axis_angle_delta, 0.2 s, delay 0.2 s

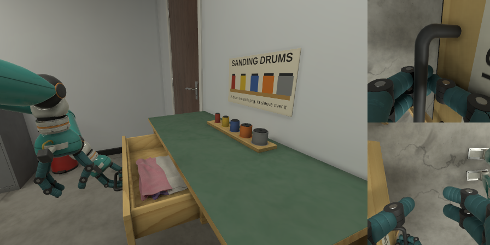R 463 -108 899, 0 0 -100, -100 -1 0, 32, tips 0 -25 145, 12 24 146, -12 24 146. L 560 116 736, 56 0 -83, 83 0 56, 0, tips 0 5 145, 12 -3 146, -12 -3 146. Base. Camera 618 -556 1160, 31 91 -28, 94 -34 -5

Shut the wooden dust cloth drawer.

right position: 0.0 0.0 0.0; gripper: 3.2; thumb: 0.0 -0.1 0.0; index: 0.0 0.0 0.0; middle: 0.0 0.0 0.0
left position: 4.5 0.1 0.1; rotation: -0.19 -0.98 -0.02 1.0; thumb: 0.0 -0.1 -0.1; index: 0.0 0.1 -0.1; middle: 0.0 0.1 0.0
base: 0.0 0.0 0.0
